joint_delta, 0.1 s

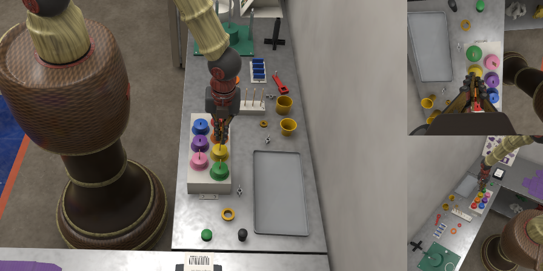R joints 26 20 38 92 0 30 66, 512 -233 168, 0 0 -100, -100 3 0, 1. Torso joints 358. Camera 474 -974 1093, -1 62 -78, 100 1 0

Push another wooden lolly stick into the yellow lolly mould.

R500526513489501470499499
